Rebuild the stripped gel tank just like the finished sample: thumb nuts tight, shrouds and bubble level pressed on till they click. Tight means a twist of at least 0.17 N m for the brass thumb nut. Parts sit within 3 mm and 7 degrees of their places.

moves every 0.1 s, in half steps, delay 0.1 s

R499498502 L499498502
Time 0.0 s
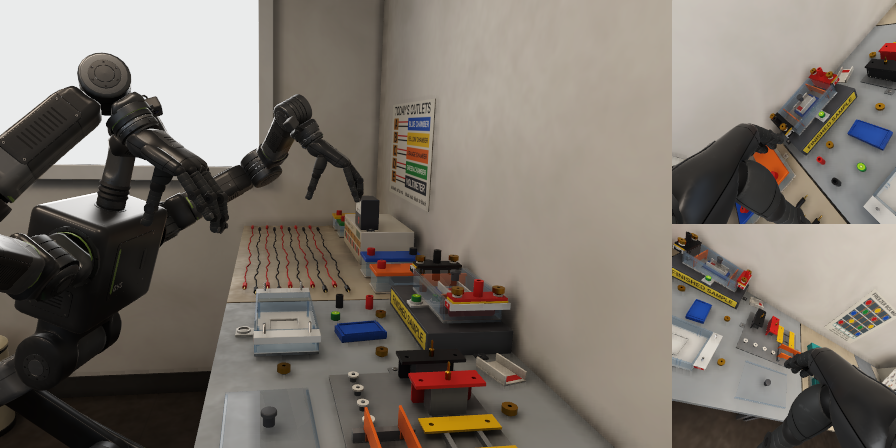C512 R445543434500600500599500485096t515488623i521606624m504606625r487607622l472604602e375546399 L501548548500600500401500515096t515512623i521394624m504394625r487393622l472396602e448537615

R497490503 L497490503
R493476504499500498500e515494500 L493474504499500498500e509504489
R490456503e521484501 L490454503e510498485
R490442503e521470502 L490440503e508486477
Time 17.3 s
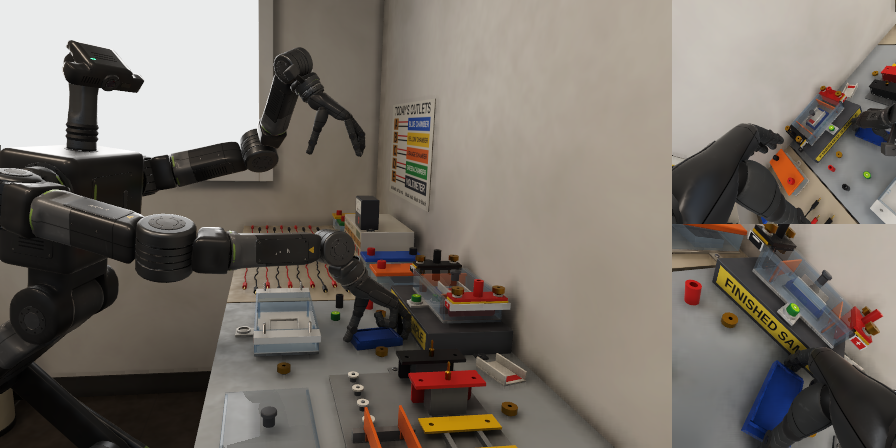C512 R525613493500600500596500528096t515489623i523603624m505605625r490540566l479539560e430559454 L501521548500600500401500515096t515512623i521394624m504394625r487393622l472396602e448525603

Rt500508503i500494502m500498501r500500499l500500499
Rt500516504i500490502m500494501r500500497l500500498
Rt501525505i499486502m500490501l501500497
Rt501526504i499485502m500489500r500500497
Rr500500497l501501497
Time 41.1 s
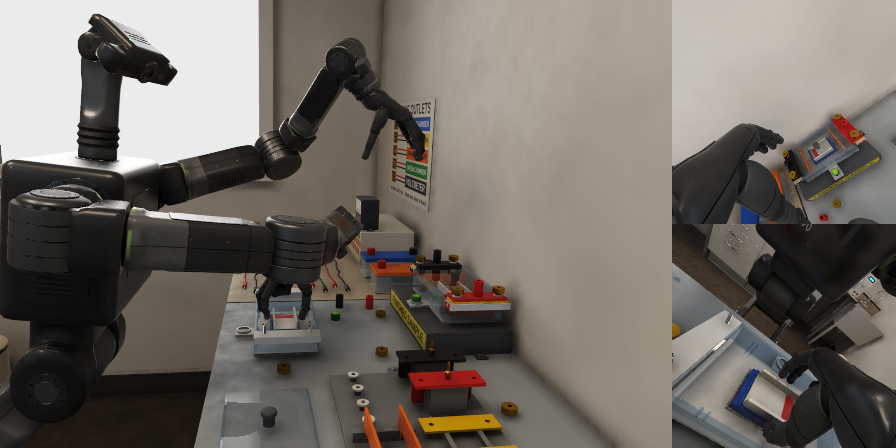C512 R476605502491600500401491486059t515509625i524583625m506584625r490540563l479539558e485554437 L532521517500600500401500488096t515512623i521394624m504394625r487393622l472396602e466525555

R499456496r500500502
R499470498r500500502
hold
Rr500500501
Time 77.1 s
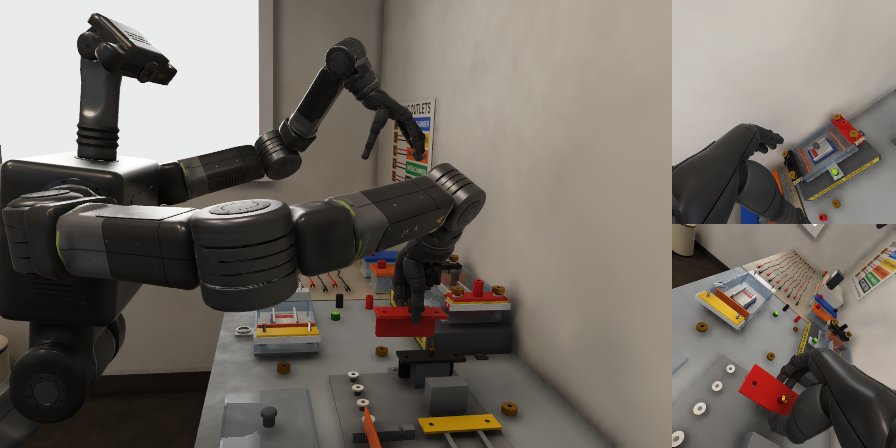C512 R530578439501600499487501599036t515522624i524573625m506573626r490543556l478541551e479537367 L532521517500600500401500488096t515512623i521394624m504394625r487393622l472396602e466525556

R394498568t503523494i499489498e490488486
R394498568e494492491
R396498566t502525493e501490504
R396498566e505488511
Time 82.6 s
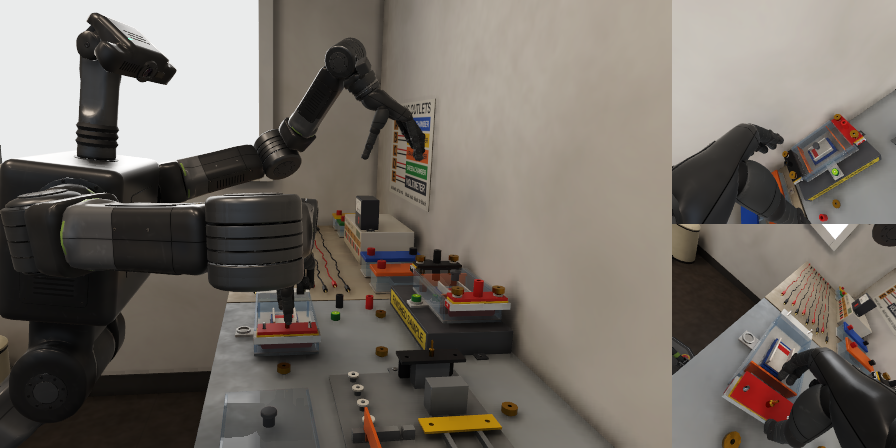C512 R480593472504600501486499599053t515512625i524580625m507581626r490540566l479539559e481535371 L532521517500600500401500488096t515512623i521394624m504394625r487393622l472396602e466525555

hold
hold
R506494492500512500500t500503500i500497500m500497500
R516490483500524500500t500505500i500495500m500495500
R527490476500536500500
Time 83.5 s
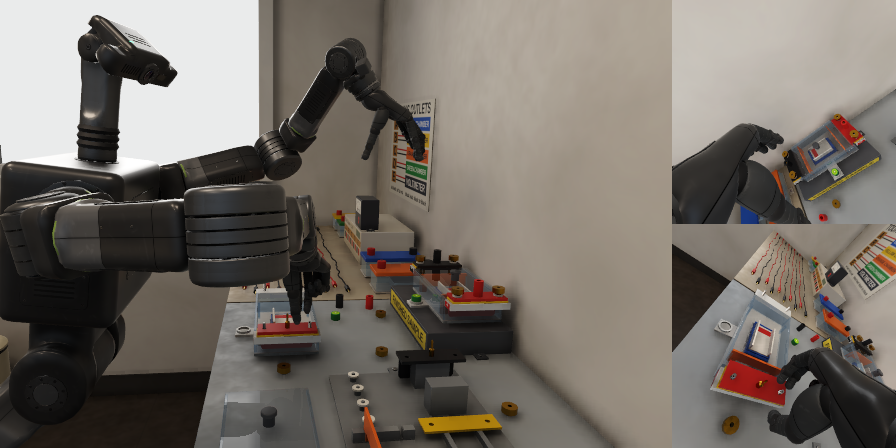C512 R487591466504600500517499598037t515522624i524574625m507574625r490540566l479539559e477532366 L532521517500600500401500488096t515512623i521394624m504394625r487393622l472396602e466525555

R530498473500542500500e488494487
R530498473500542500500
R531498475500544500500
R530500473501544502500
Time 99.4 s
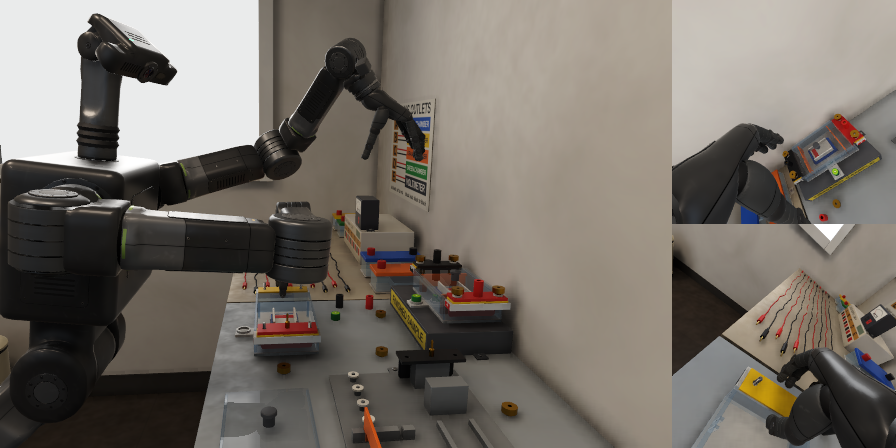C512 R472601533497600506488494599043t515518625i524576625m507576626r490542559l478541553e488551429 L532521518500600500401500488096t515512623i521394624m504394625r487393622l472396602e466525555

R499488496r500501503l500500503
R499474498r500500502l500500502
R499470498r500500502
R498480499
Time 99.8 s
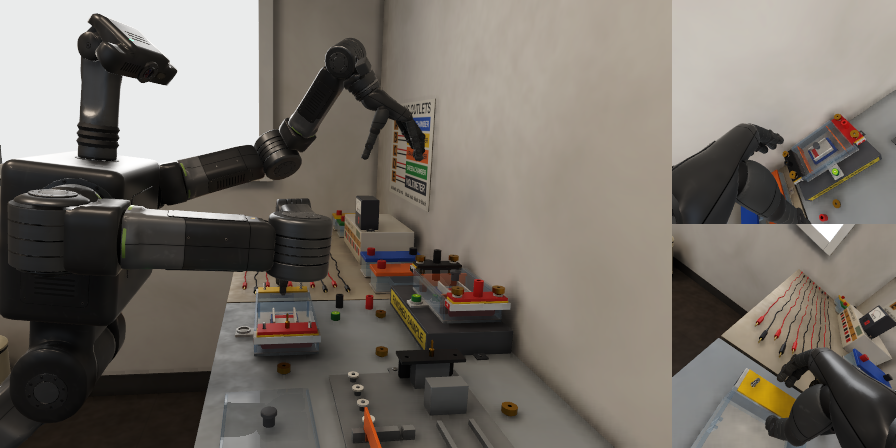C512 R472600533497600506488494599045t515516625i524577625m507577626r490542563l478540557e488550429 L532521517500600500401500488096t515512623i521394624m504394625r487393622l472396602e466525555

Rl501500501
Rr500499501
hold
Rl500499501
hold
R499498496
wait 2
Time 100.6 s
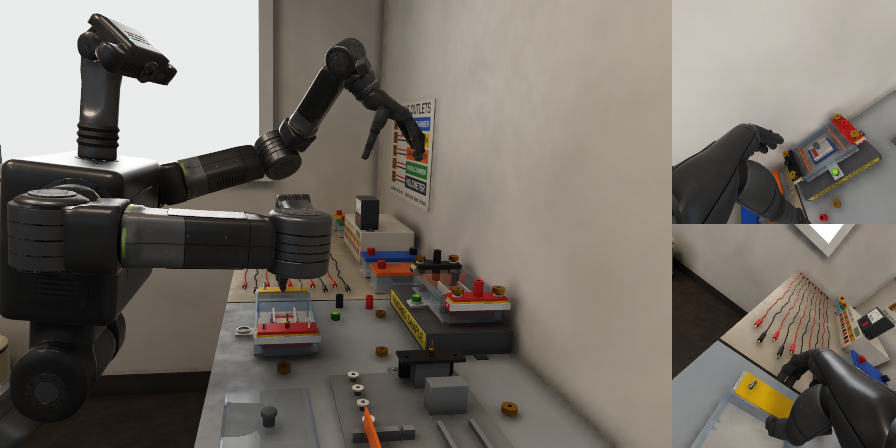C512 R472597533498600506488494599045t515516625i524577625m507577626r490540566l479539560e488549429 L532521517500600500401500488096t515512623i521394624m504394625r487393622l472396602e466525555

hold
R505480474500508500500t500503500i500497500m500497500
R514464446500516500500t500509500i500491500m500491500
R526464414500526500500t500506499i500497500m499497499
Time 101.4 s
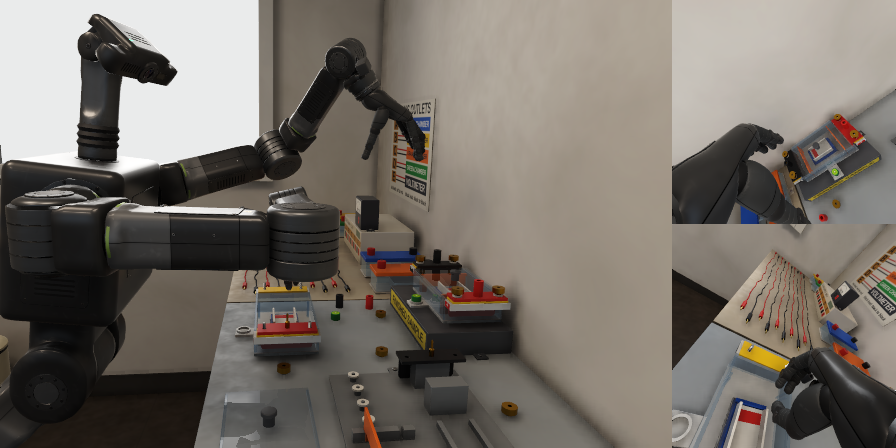C512 R479592510499600506513494599019t516532622i523566625m506566624r490540565l479539559e490544408 L532521517500600500401500488096t515512623i521394624m504394625r487393622l472396602e466525555

R536498380498540499500t502525491i498488496m499488495r500500498l500501499e482494387
R536500380498540501500t500500501i500499500m500498500r499500500l500501500e474496391
R538500380496540501500t501509498i500495499m500495499r500500499l500500499
R536500382496538501500t499486504i501506502m501506503r500500501l500499501
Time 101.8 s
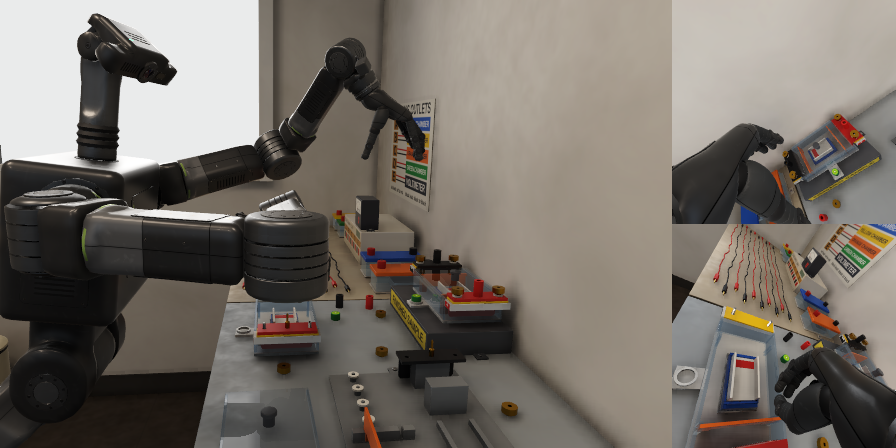C512 R487592487500600505538495592007t516539622i523561624m506561623r490540565l479540559e487543386 L532521517500600500401500488096t515512623i521394624m504394625r487393622l472396602e466525555

R538498382496538501500
R536498382498538501500t499491502
R536498382498538501500e440496409
R536498382498540501500e435494412
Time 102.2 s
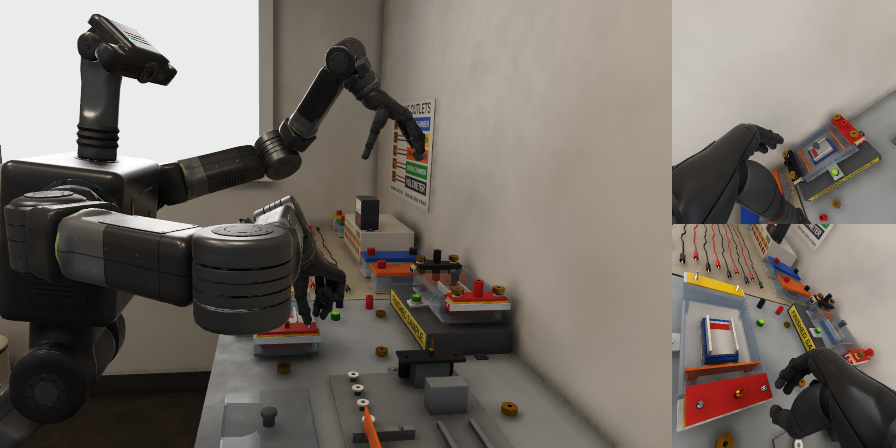C512 R493593467501600504558496581020t515530624i523565625m507565625r490540566l479539560e478543366 L532521517500600500401500488096t515512623i521394624m504394625r487393622l472396602e466525555

R536498382496540501500
R536500382496540501500
R537500384498538501500
R539498384498538501500
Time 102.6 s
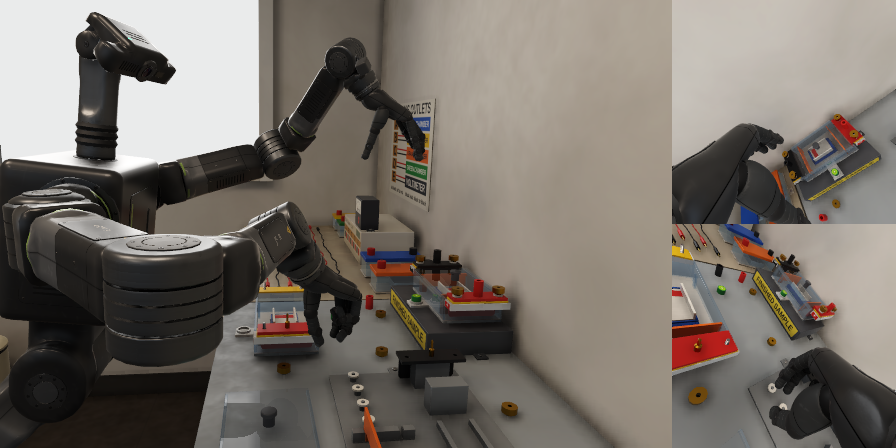C512 R501593441501600502579498561022t515528624i523565625m507566625r490540566l479539560e465543350 L532521517500600500401500488096t515512623i521394624m504394625r487393622l472396602e466525556

R539498384498538501500
R537496384498538501500
R537498384498540501500
R535500385498540501500
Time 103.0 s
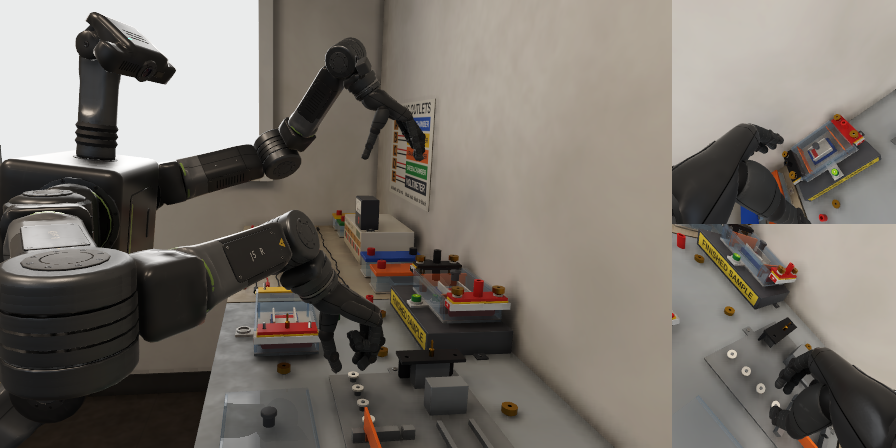C512 R509593418501600502592499539022t515528624i523565625m507566625r490540566l479539560e451543339 L532521517500600500401500488096t515512623i521394624m504394625r487393622l472396602e466525555

R533502394499536502500
R529512409498530501500
R521524434498522501500
R511536464498512501500
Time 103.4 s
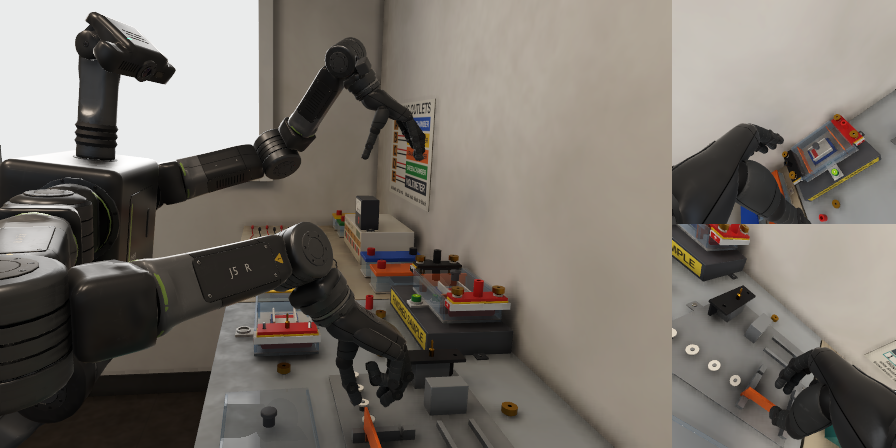C512 R515594399500600501599500517022t515528624i523565625m507566625r490540566l479539560e440544333 L532521517500600500401500488096t515512623i521394624m504394625r487393622l472396602e466525555

R503534487
R498522501
hold
hold
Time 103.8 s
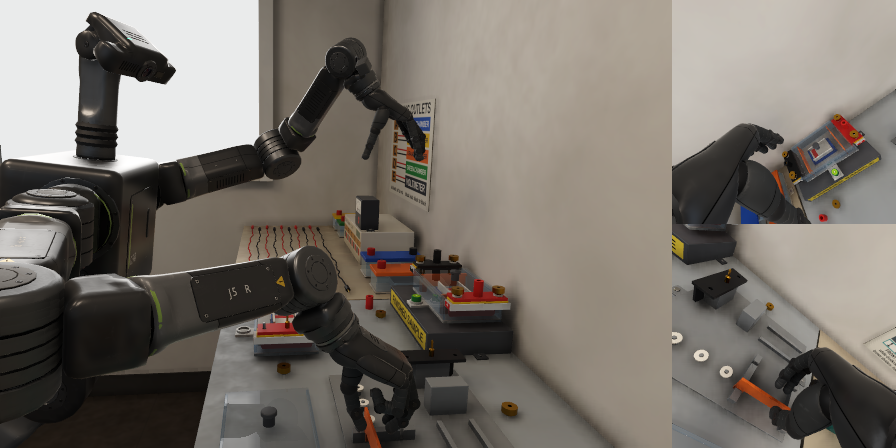C512 R516600395500600500599500513022t515528624i523565625m507566625r490540566l479539560e439545333 L532521517500600500401500488096t515512623i521394624m504394625r487393622l472396602e466525555

hold
hold
hold
R499496504
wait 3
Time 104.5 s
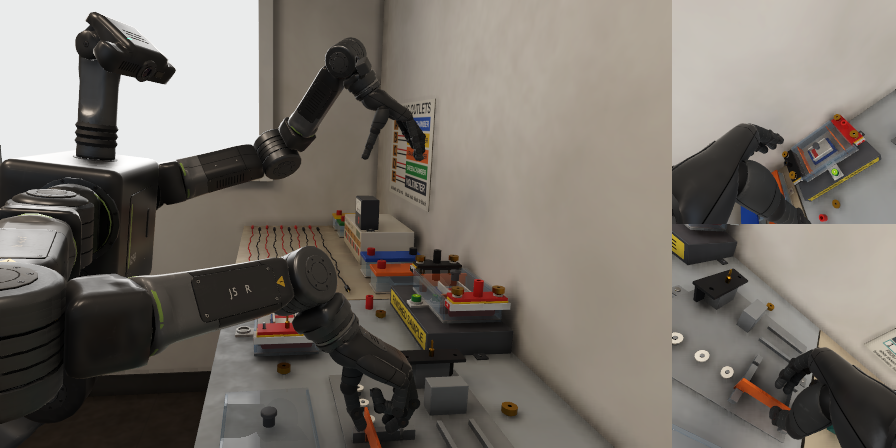C512 R516600396500600500599500513022t515528624i523565625m507566625r490540566l479539560e439545333 L532521517500600500401500488096t515512623i521394624m504394625r487393622l472396602e466525555

R497512503500502500500t500503500i500499500m500497500
R495524504t500505500i500496500m500495500e504498501
R495526505t500505500
R499510502499500498500t500505500i500496500m500495500
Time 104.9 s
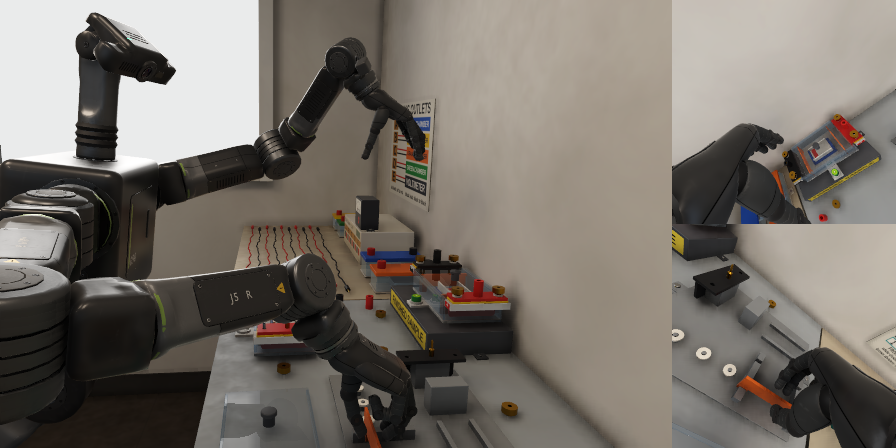C512 R516604396499600500599500512016t515531624i523563625m507562625r490540566l479539560e440545333 L532521517500600500401500488096t515512623i521394624m504394625r487393622l472396602e466525555

R499502502t500504500i500496500m500495500
Rt500504500i500496500m500495500
Rt500504500i500496500m500495500
Rt500504500i500496500m500495500
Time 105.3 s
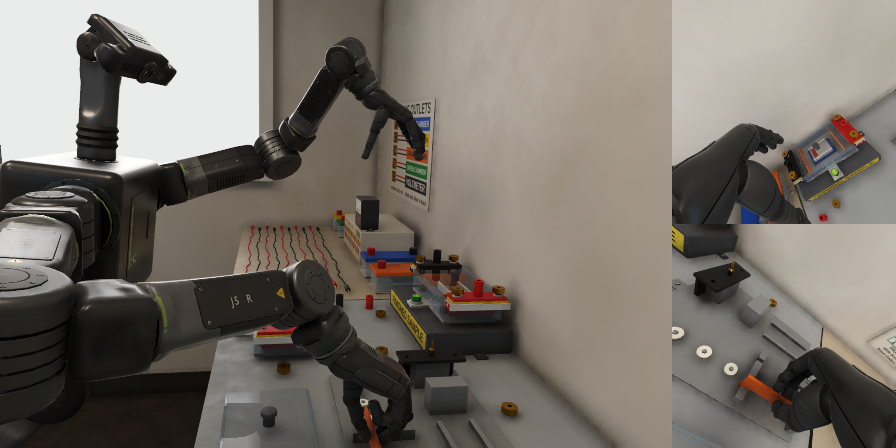C512 R516605396500600500599500512006t515536624i523558625m507556625r490540566l479539560e440545333 L532521517500600500401500488096t515512623i521394624m504394625r487393622l472396602e466525555

Rt500504500i500496500m500495500
Rt500499500i500496500m500499500
Ri500496500
Rt500505499i500500499m499497499
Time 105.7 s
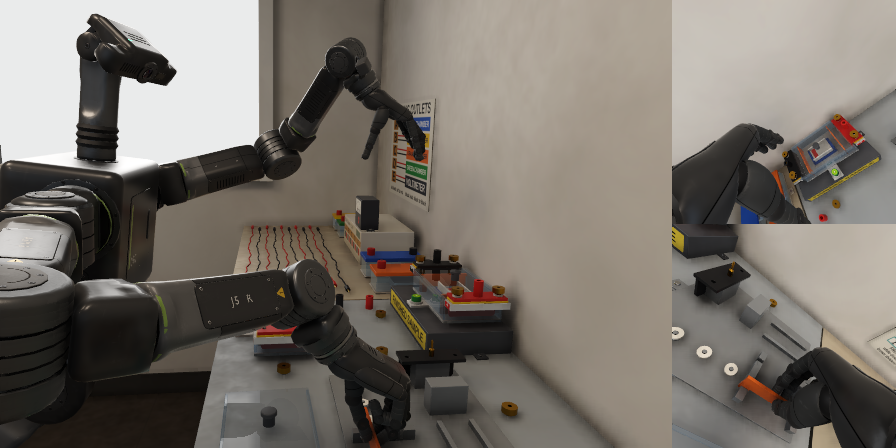C512 R516605396500600500599500512002t515537625i524555625m507554626r490540566l479539560e440545333 L532521517500600500401500488096t515512623i521394624m504394625r487393622l472396602e466525555

Rt501510497i500499499m499495498r500500499l500501499
R496490501t501515496i499498499m499493497r500500497l501500497
R496478501i499495498m499492496l501501497
R499458502r500500497
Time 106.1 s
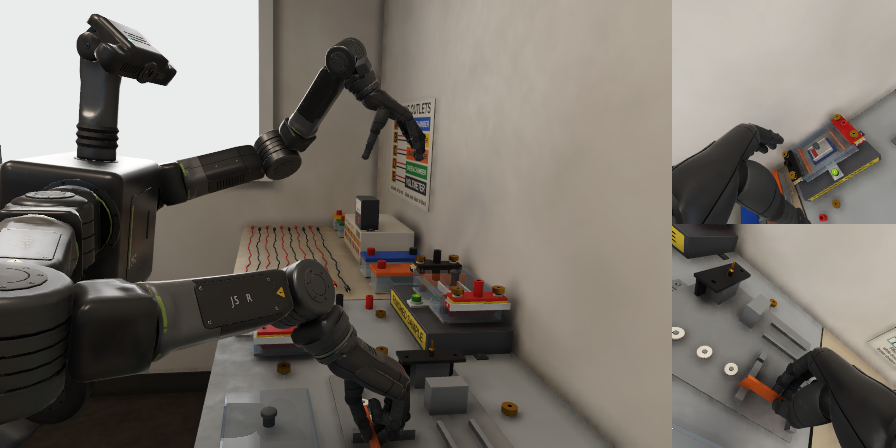C512 R516604396500600500599500513000t515539624i524554625m506554626r490540564l479539558e440545333 L532521517500600500401500488096t515512623i521394624m504394625r487393622l472396602e466525555

R499438502r500500497l501501497
R496416507498498501500
R494396514498496501500r500500497
R487396537500488500500r500500497l500500498
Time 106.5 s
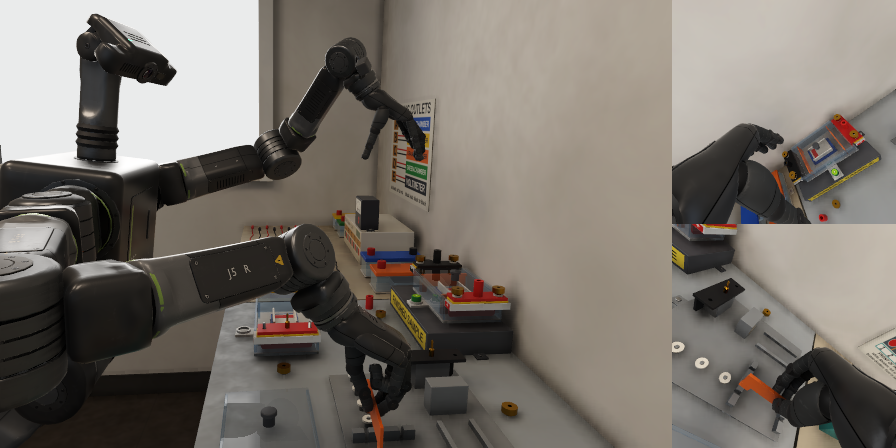C512 R515592397500600500599500513000t515539625i524554625m506553626r490540561l479540555e439543333 L532521517500600500401500488096t515512623i521394624m504394625r487393622l472396602e466525555

R478412562500478500500
R467442590500468500500
R463470608500462500500r500501498l500501498e551478528
R459490617500458500500
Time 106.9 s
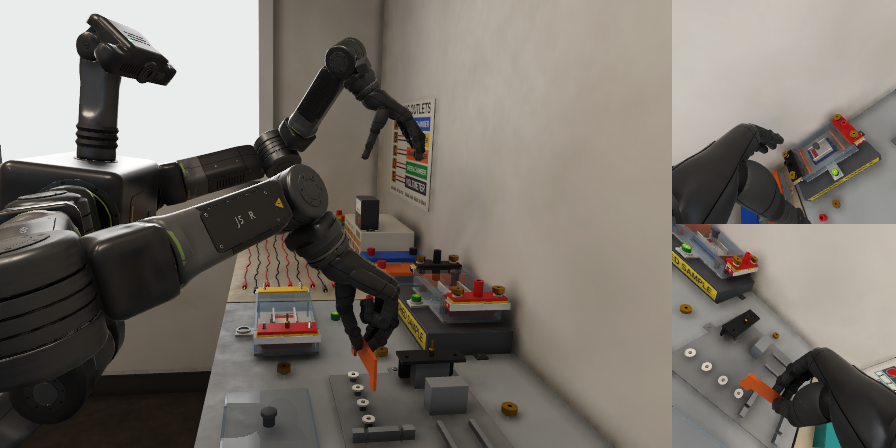C512 R511577409500600500596500528000t515539625i524554625m506553626r490540559l479540553e444540335 L532521517500600500401500488096t515512623i521394624m504394625r487393622l472396602e466525555

R458496619500456500500
R457500617500456500500r499501499l500501499
R457498617500458500500
R459498617500458500500e570488560
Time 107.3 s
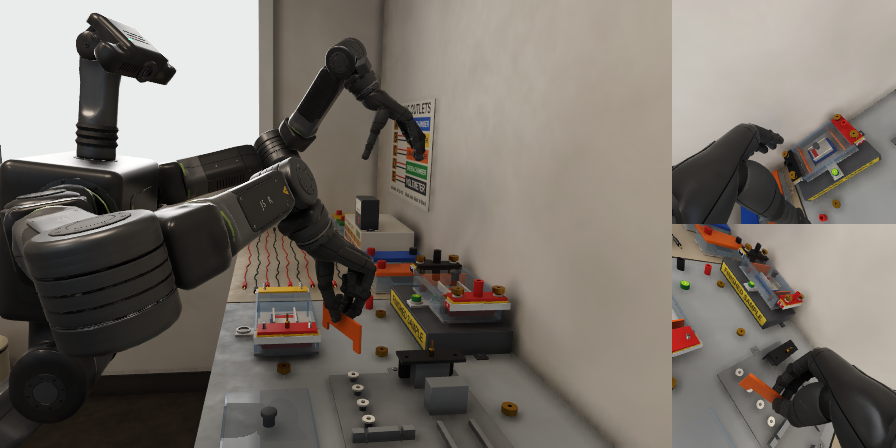C512 R504577432500600499584500555000t515539625i524554625m506553626r490541557l478541551e456537343 L532521517500600500401500488096t515512623i521394624m504394625r487393622l472396602e466525555

R457498617502458501500r500502499e568484568
R459498617502458501500
R457498617502458499500
R457496617500456500500
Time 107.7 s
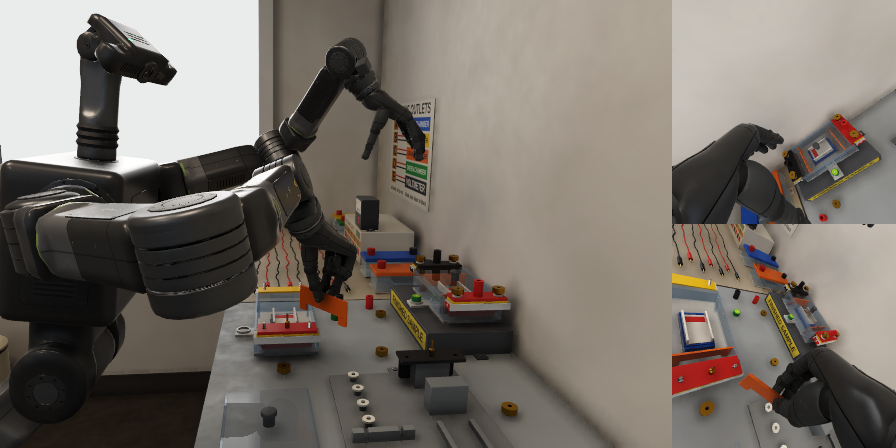C512 R496577454500600500565500576000t515539625i524554625m506553626r490543556l478542551e470534355 L532521517500600500401500488096t515512623i521394624m504394625r487393622l472396602e466525555

R457498617500456500500
R459498617502458499500e552496600
R459498615502458499500e545496604
R459496615502458499500e539500605
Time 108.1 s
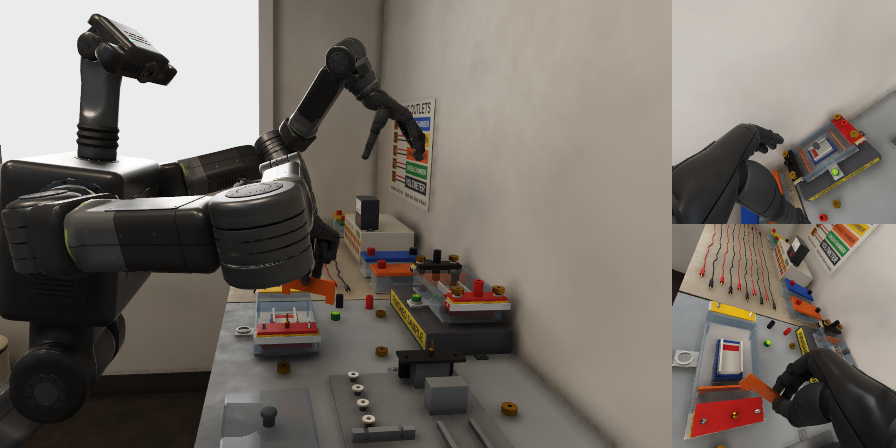C512 R490577474500600499544501590000t515539625i524554625m506553626r490543556l478542551e482534374 L532521517500600500401500488096t515512623i521394624m504394625r487393622l472396602e466525555

R457498617500456500500e534502615
R457498617502458499500
R459498615502458499500
R460506611502460499500
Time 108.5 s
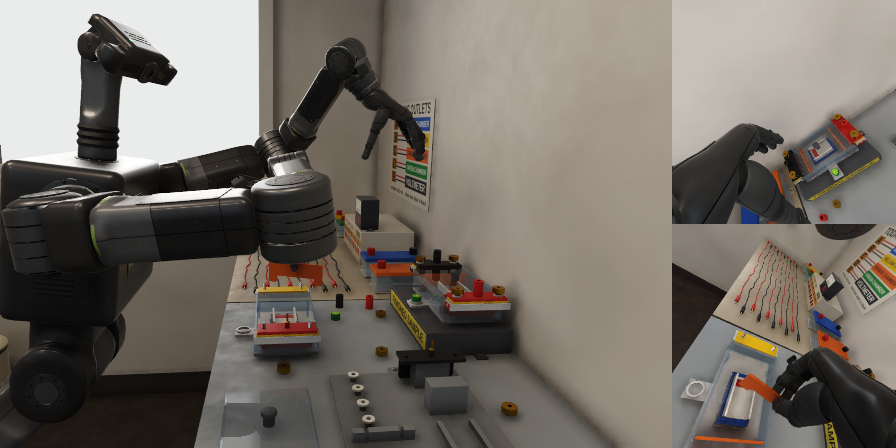C512 R481577500500600499513501599000t515539625i524554625m506553626r490543556l478542551e489534396 L532521517500600500401500488096t515512623i521394624m504394625r487393622l472396602e466525555

R462520604500462500500
R469540583502468499500
R479556553502480499500e498538552
R491562521502490499500e498534523
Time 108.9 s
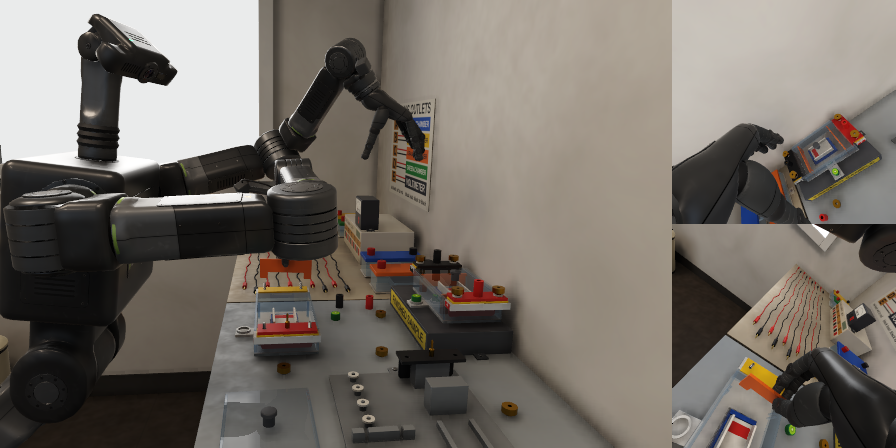C512 R475580517500600499491501600000t515539625i524554625m506553626r490543556l478542551e490538417 L532521518500600500401500488096t515512623i521394624m504394625r487393622l472396602e466525555

R497554503
R499536498
hold
R498502499
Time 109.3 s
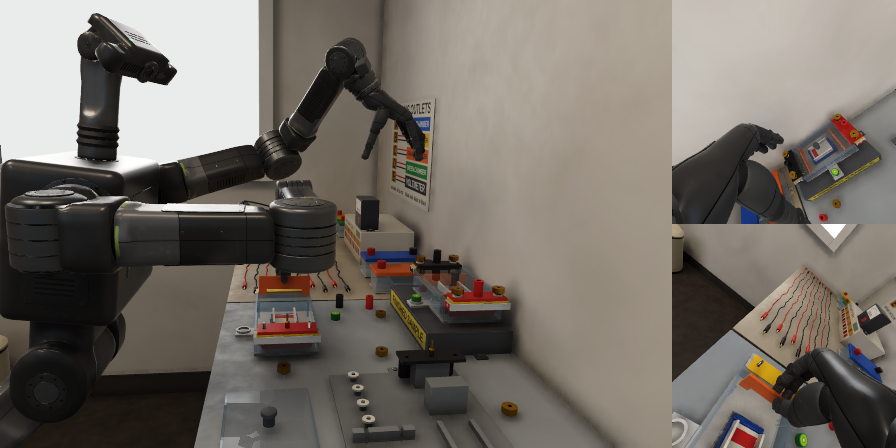C512 R474591520500600500487500599000t515539625i524554625m506553626r490543556l478542551e490544420 L532521517500600500401500488096t515512623i521394624m504394625r487393622l472396602e466525555

hold
hold
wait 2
R501498496
R500498494
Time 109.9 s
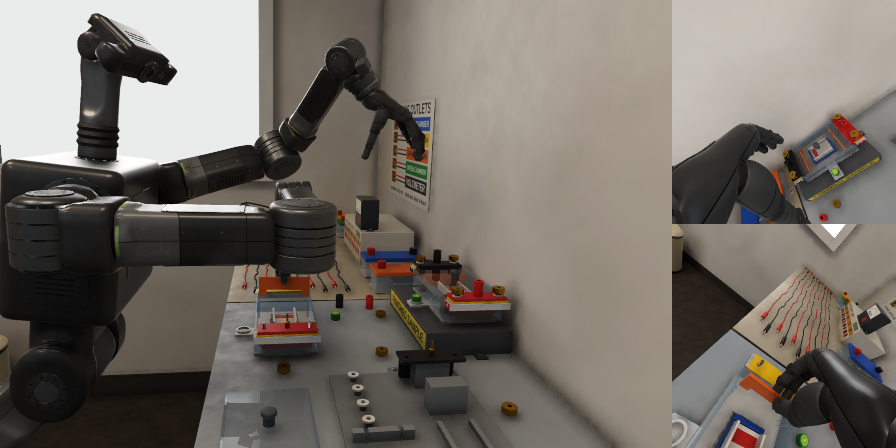C512 R474592521500600500487500599000t515539625i524554625m506553626r490543556l478542551e490544420 L532521517500600500401500488096t515512623i521394624m504394625r487393622l472396602e466525555

hold
hold
hold
R496496499498496499500t500512496m500492496
R494496500498490499500
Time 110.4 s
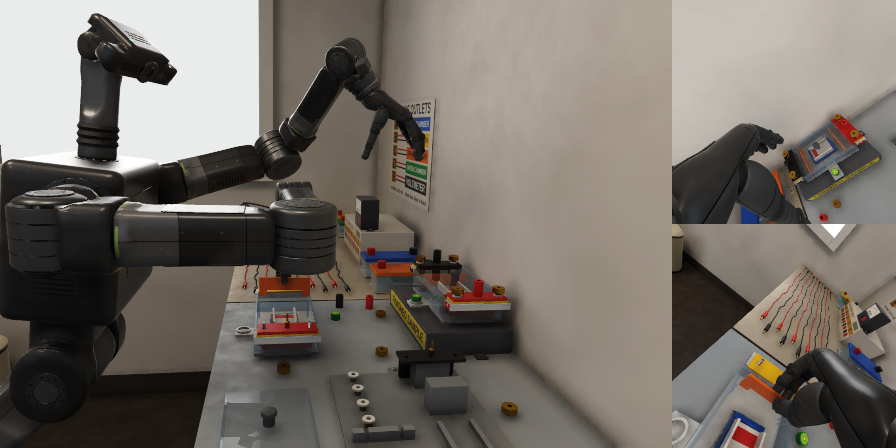C512 R474592520500600500487500599000t515539625i524554625m506553626r490543556l478542551e490545419 L532521517500600500401500488096t515512623i521394624m504394625r487393622l472396602e466525555

R494500500498490499500
R495504497
R497508497
R499512496
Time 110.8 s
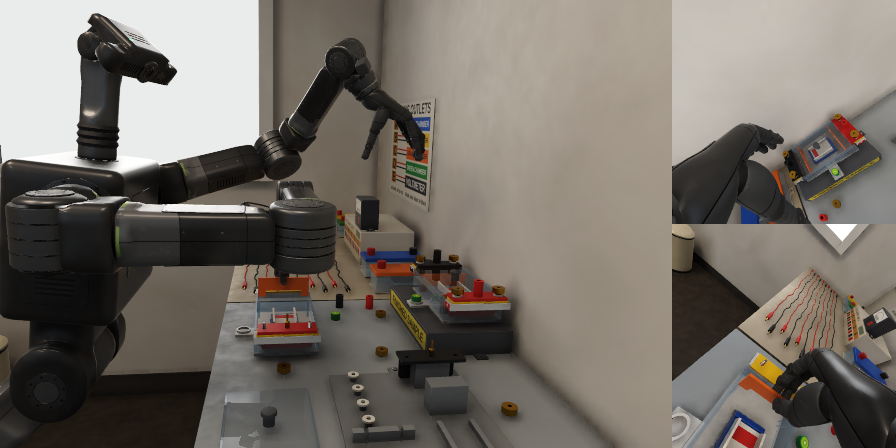C512 R474592520501600498482502598000t515539625i524554625m507553626r490543556l478542551e490545420 L532521518500600500401500488096t515512623i521394624m504394625r487393622l472396602e466525555

R499520498
R499526498
R495534497
R493540498
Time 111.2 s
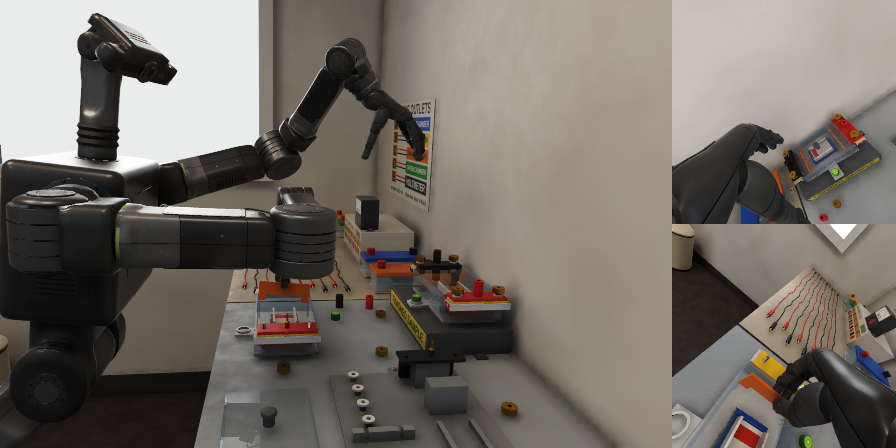C512 R474596520501600498482502598000t514539625i524554625m507553626r490543556l478542551e489547420 L532521517500600500401500488096t515512623i521394624m504394625r487393622l472396602e466525555

R495544497
R497544497
R499532496
Rt503513496m499493497
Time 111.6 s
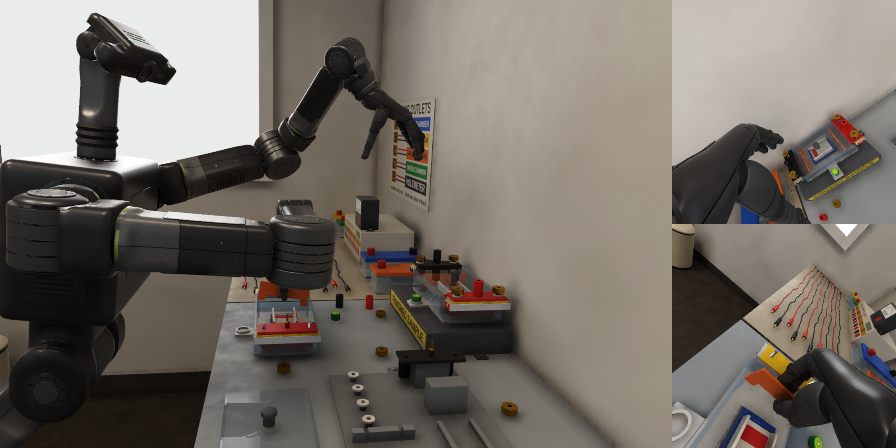C512 R474602520501600499482501598000t514539625i524553624m507553625r490543556l478542551e489551420 L532521517500600500401500488096t515512623i521394624m504394625r487393622l472396602e466525555

hold
hold
hold
R498498499
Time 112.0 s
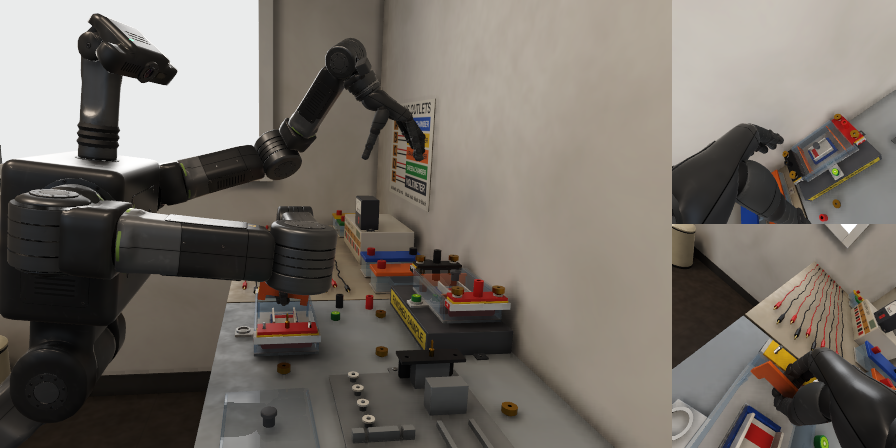C512 R474605520501600498482502598000t515543624i523552624m506551625r490543556l478542551e489552420 L532521517500600500401500488096t515512623i521394624m504394625r487393622l472396602e466525555

hold
hold
R498498499
hold
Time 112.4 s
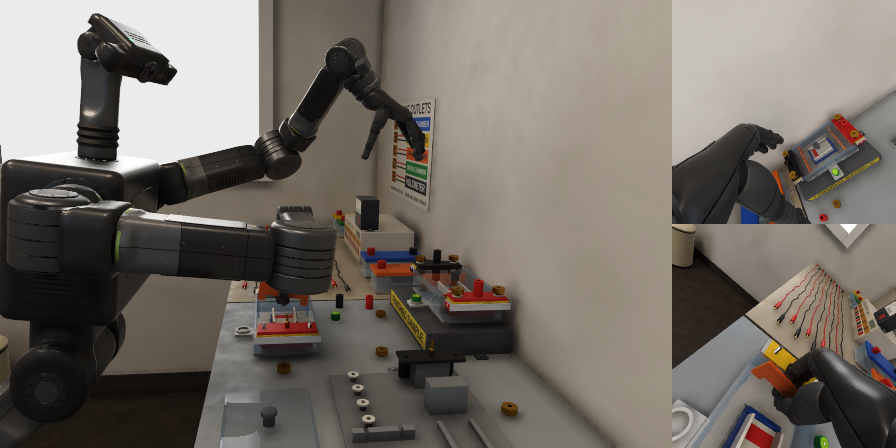C512 R474605520501600498482502598000t515543624i523552624m506551625r490543556l478542551e489552420 L532521517500600500401500488096t515512623i521394624m504394625r487393622l472396602e466525555

R498498499
hold
Ri499498500
Rt501504498i500501500m500499499r500499502l500499501
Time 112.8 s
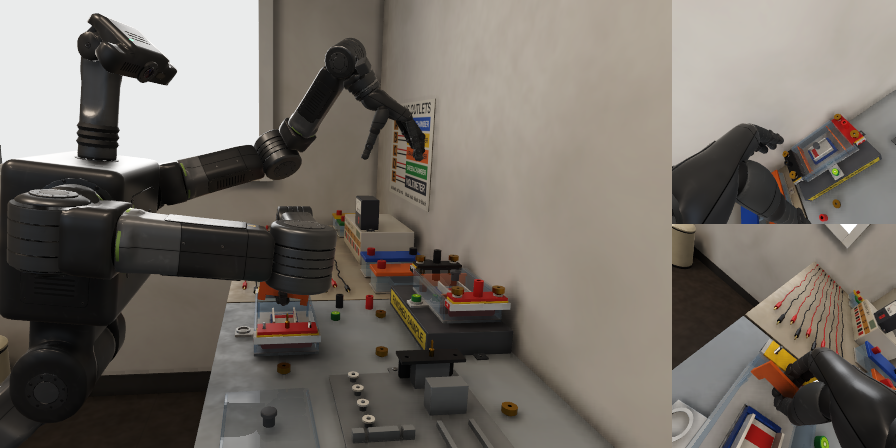C512 R474605520501600498482502598000t515543624i523552624m506551625r490543556l478542551e489552420 L532521517500600500401500488096t515512623i521394624m504394625r487393622l472396602e466525555

Rt500495500i500506501m500506500r500498506l501498505
Rt500489501i501509501m500510501r500499506
Rm500510501r500499505l501498507
Ri500505501
